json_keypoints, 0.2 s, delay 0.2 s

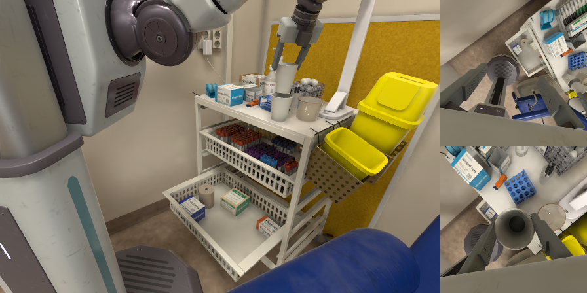R 409 -461 976, 41 15 -90, 33 -94 0, 67. L 499 -54 1145, 0 0 -100, 0 -100 0, 104. Camera -340 -365 1064, 88 13 -46, 16 -99 2
{"right": {"points": [360.5, -478.4, 1084.3, 395.0, -420.0, 976.3, 423.9, -501.6, 976.1]}, "left": {"points": [499.4, -53.9, 1265.2, 499.2, -115.7, 1145.1, 499.2, 8.3, 1145.3]}}

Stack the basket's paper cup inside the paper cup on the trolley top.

{"right": {"points": [362.1, -479.1, 1028.1, 396.7, -421.0, 920.0, 425.4, -502.3, 919.8]}, "left": {"points": [499.5, -54.1, 1265.1, 499.3, -116.0, 1145.1, 499.3, 8.0, 1145.2]}}
